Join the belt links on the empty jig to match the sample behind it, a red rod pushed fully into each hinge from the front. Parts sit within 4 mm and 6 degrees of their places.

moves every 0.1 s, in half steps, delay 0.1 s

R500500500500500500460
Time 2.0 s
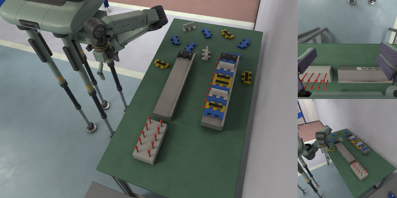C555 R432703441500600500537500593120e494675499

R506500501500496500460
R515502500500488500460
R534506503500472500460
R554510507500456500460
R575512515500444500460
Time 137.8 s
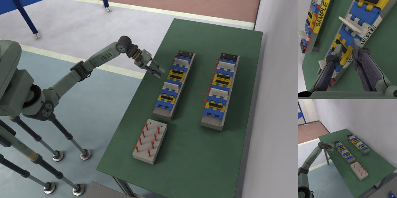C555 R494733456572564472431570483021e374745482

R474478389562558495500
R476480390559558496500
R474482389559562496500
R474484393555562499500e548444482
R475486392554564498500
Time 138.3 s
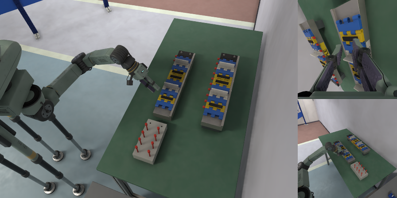C555 R486728426561576477447561559021e382729482

R476488390551566499500
R476490390550568501500
R474490389547568502500
R476492394543568502500
R477494406537562502500
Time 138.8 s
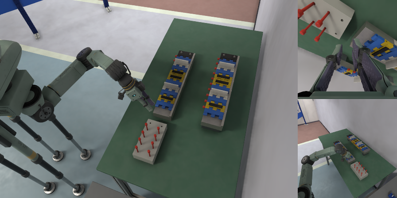C555 R479725396547586482499521598021e397712472

R481494418532556502500
R487496441522540501500
R492498465513522501500
R497500488504508502500
hold
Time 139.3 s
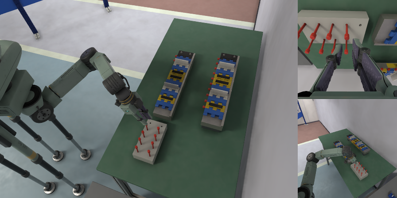C555 R475724379539591485536500593021e408703461

hold
hold
R500506500
R500514500
R500524500
R499528502
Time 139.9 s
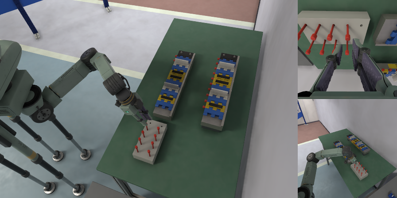C555 R475725379539591484536500593022e408704461

R499524502
R500516500
R500508500
hold
hold
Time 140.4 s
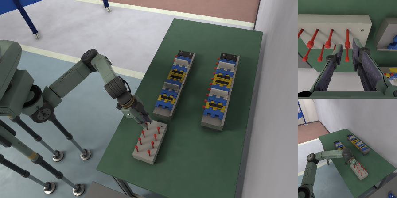C555 R475731379539591484536500593021e408706462

R500500500500502500486
Re503506499
hold
hold
hold
